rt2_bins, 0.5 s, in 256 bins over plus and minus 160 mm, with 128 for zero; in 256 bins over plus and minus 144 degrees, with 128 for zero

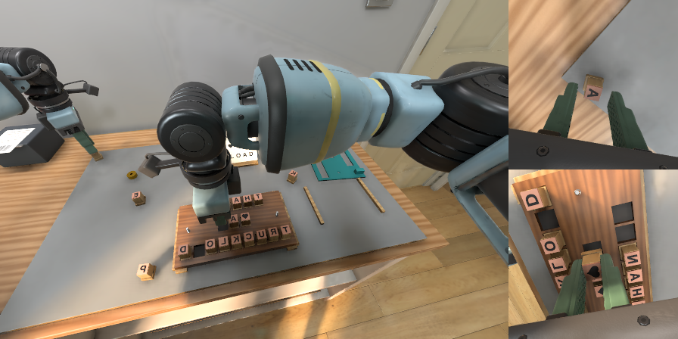R 405 68 897, 0 0 -100, 98 19 0, 17. L 635 476 881, 0 0 -100, -76 -66 0, 34. Base. Head 0 47. Camera 220 0 1224, 68 0 -73, 0 -100 0

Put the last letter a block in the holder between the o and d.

0 128 128 108 128 128 128 255 127 129 111 128 128 128 175 128 128 128 128 128
